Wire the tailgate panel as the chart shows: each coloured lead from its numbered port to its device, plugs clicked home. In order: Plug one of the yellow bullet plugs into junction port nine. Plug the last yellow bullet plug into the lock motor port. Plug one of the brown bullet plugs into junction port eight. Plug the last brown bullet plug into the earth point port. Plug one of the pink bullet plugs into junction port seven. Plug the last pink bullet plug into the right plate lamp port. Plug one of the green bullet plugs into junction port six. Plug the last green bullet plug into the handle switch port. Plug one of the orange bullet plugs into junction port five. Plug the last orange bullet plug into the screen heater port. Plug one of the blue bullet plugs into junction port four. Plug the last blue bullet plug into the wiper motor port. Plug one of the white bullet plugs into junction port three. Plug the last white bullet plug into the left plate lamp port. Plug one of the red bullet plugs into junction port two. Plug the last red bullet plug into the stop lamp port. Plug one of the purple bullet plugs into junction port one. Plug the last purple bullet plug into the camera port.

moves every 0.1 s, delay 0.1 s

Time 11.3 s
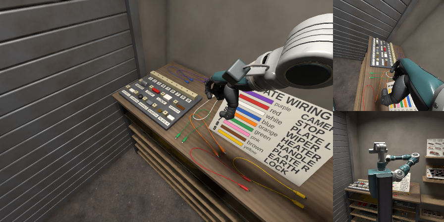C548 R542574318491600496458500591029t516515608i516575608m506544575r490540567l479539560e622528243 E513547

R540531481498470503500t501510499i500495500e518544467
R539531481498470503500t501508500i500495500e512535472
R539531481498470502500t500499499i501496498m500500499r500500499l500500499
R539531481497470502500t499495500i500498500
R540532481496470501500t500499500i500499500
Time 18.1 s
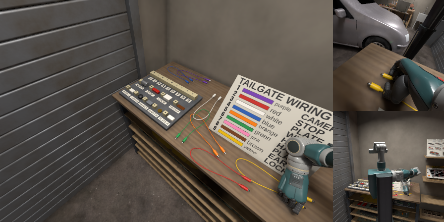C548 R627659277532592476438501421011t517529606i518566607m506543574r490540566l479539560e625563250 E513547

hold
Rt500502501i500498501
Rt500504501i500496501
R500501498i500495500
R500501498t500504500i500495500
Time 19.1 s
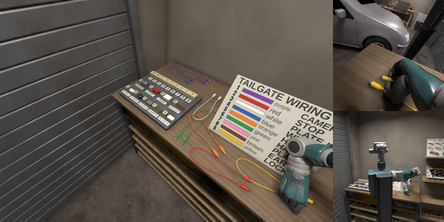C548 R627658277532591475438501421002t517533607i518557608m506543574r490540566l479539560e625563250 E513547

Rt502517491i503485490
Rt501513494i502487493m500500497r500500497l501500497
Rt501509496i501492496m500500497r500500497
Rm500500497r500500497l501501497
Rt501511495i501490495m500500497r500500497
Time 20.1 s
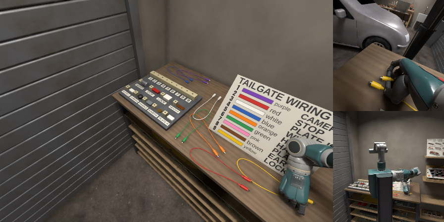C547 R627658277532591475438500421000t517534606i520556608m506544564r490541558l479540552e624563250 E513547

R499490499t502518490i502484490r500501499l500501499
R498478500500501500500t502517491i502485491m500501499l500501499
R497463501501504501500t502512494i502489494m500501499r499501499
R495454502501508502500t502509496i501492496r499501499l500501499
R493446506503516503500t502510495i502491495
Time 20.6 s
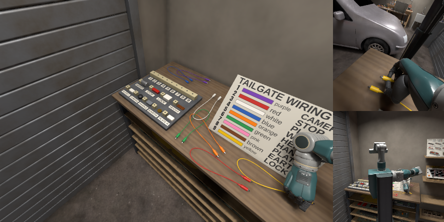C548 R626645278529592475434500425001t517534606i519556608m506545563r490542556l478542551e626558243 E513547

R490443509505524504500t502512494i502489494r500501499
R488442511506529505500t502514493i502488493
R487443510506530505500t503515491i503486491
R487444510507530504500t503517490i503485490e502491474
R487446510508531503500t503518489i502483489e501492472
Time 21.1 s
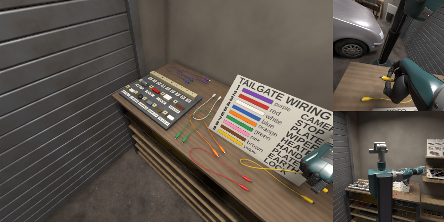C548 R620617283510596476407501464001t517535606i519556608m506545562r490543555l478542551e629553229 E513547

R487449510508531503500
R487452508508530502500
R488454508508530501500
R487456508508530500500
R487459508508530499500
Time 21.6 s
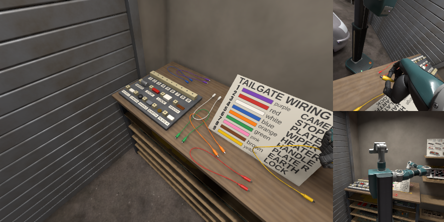C547 R613593289499599489402501518001t517535606i519555608m506545562r490543555l478542551e628553214 E513547

R487461507508529498500t502517490i503485490
R487463507508530497500i503484490
R487463507508530496500t502513493i502488493
R486463507508529495500t501509496i501492496
R486463507508529494500
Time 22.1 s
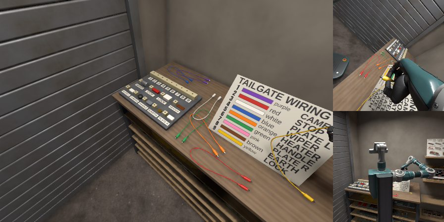C547 R608573294503600503424501565001t517534606i519556608m506545562r490543555l478542551e626555205 E513547

R485463508508528491500i501492495
R484463508509527488500
R483463509509525485500t502510495i502491494
R483462509509524483500t502512494i502489494
R483463510508522480500t502514493i503488493
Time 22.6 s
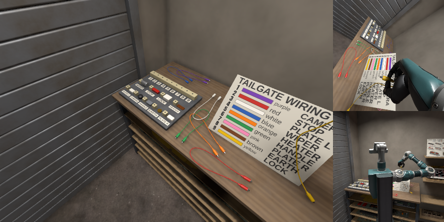C547 R602554299530595511462501592001t517534607i519556608m506545562r490543555l478542551e628551211 E513547

R482464510508519478500t502515491i503486491e500465535
R482465510506517475500t502517490i503485490
R484465509505515473500t502516491i503485491
R484469509503513474500t502513493i502488492
R486472508502512476500t502515492i502486491
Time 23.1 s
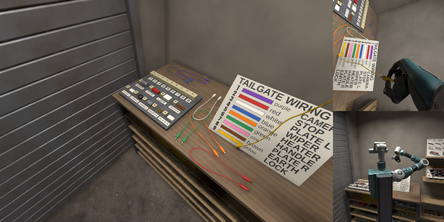C547 R596535304570572506491500600001t517535606i520556608m506545562r490543555l478542551e625530232 E513547

R488477507501510479500t503517491i502485490e483465528
R490480506500508482500t502513493i500488493e482467518
R492484504500507486500t503510495i501490495e484472510
R494488503500505489500t502509496i500492496e488480506
R496493502500503493500e493488502
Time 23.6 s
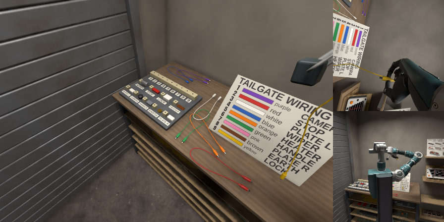C547 R592525307587548496505500600001t517534607i520556608m506545562r490543555l478542551e617514242 E513547

R497496500500501496500e497494500
Re499498499
R498499499
hold
hold
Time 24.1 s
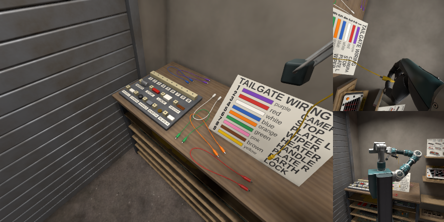C547 R592524308589545495506500600001t517534607i518556608m506545562r490543555l478542551e615512242 E513547

hold
hold
R498500499
hold
hold
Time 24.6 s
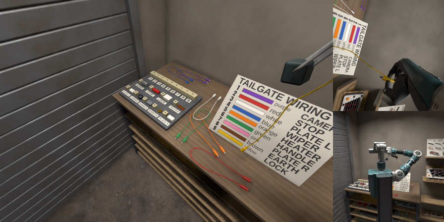C547 R592524308589545495506500600001t517534607i518556608m506545562r490543555l478542551e615512242 E513547

hold
hold
hold
hold
hold
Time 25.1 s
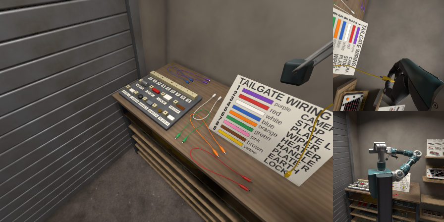C547 R592524308589545495506500600001t517534607i518556608m506545562r490543555l478542551e615512242 E513547

hold
hold
hold
hold
hold
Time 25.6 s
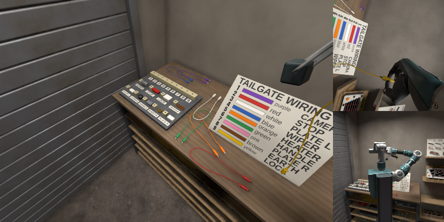C547 R592524308589545495506500600001t517534607i518556608m506545562r490543555l478542551e615512242 E513547

hold
hold
hold
hold
hold
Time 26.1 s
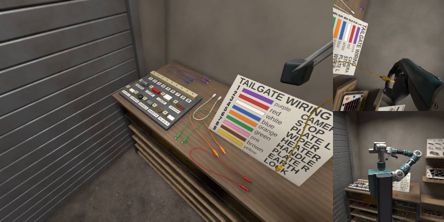C547 R592524308589545495506500600001t517534607i518556608m506545562r490543555l478542551e615512242 E513547

hold
hold
B504501507
B512502522
B522505541
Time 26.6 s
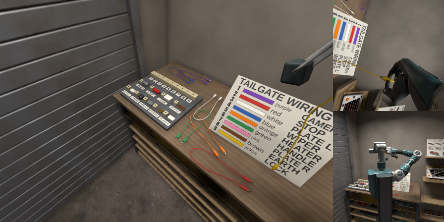C547 R592524308589545495506499600001t517534607i518556608m506545562r490543555l478542551e615512244 E513547

B530507556
B535509563
B534509562
B528507552
R498499495 B519504535
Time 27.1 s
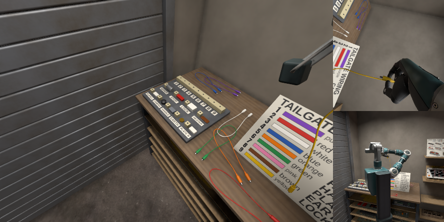C548 R592524308589545494506501600001t517534607i518556608m506545562r490543555l478542551e615511241 E513547

B508502515
hold
hold
R497499500500500500500
hold
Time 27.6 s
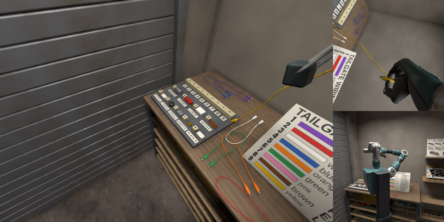C547 R592524307589545495506500600001t517534607i518556608m506545562r490543555l478542551e615512243 E513547

hold
R499500500
hold
hold
hold
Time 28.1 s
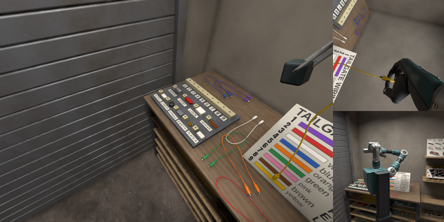C547 R592524307589545495506500600001t517534607i518556608m506545562r490543555l478542551e615512242 E513547

hold
hold
hold
hold
hold
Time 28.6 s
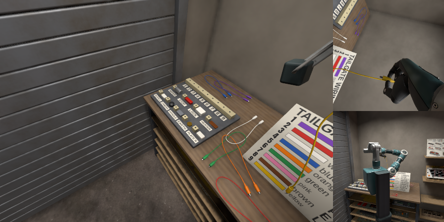C547 R592524307589545495506500600001t517534607i518556608m506545562r490543555l478542551e615512242 E513547

hold
hold
hold
hold
hold
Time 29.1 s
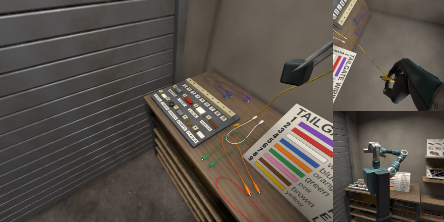C547 R592524307589545495506500600001t517534607i518556608m506545562r490543555l478542551e615512242 E513547

hold
hold
hold
hold
hold
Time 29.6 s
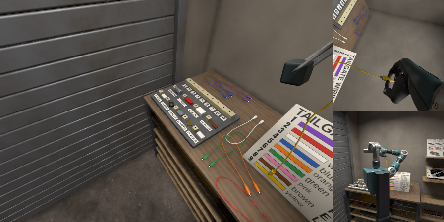C547 R592524307589545495506500600001t517534607i518556608m506545562r490543555l478542551e615512242 E513547

hold
hold
hold
hold
hold
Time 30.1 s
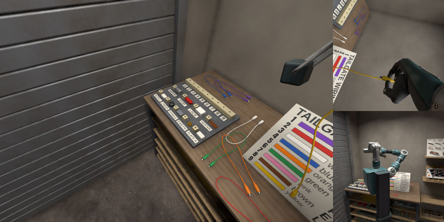C547 R592524307589545495506500600001t517534607i518556608m506545562r490543555l478542551e615512242 E513547

R497499499
R495500500e498496498
R491500501e495492498
R488500502e493489500
R483502502e490486502
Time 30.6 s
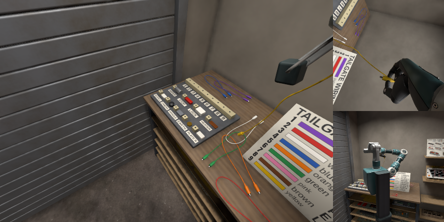C547 R589524308589545495506500600001t517534607i518556608m506545562r490543555l478542551e613508242 E513547

R479504501e486482503
R475506500500503500500e480478507
R472508498500507500500i502491495e474475514
R468511497500511500500e464469516
R465513496500513500500t501510495i502490494e455465515
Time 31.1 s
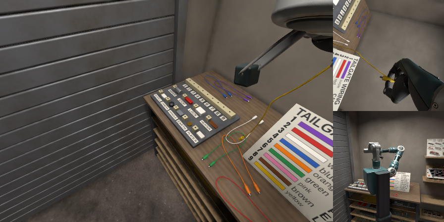C548 R575529308588545485517500599001t517534607i519556608m506545562r490543555l478542551e600496248 E513547

R462517494500513500500t501512494i502489493e450468516
R460521494500511501500t502513493i503487492e449473517
R461525496500507501500t502515492i503486491e447476513
R464527498500504501500t503517490i504484489e450482513
R468530500t503518489i504483488e459493520
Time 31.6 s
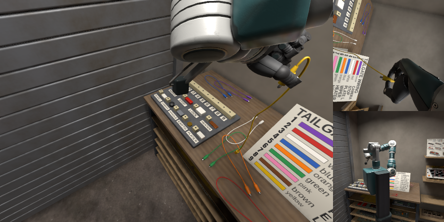C548 R558539306585545473531500595001t517535607i519556608m506545562r490543555l478542551e574481256 E513547

R472533503
R477536507
R482537510
R488538512t502516491i503485490
R494540514500500500500t501512494i502488493
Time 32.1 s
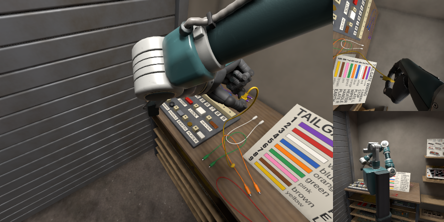C548 R548558310585545473531500595001t517535606i519556608m506545562r490543555l478542551e560486271 E513547

R501540520t501508496i502491495
R508540526
R517540534500500500500t502510495
R524539540t503512494i500489493
R529537544t503513493i501488492e518536526
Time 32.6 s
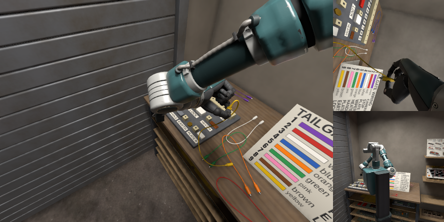C548 R554579325585545472531500595001t516534607i521556608m506545562r490543555l478542551e559499286 E513547

R531536547t503515492i501486491e533547526
R533535548t503517491i501485490e539554524
R535535548t503518490i504483489e539557519
R535535548e533558515
R534535547e521552512
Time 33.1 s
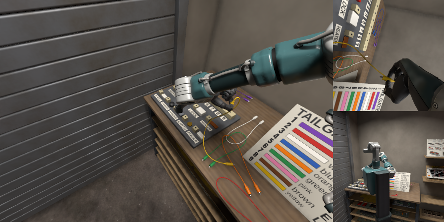C548 R571598350585545472531501595001t517535606i519556608m506545562r490543555l478542551e575526297 E513547

R534535548501499500500e512549510
R534534548e507550509
R533532546e503551508
R530530542501499500500e499551506
R524528534
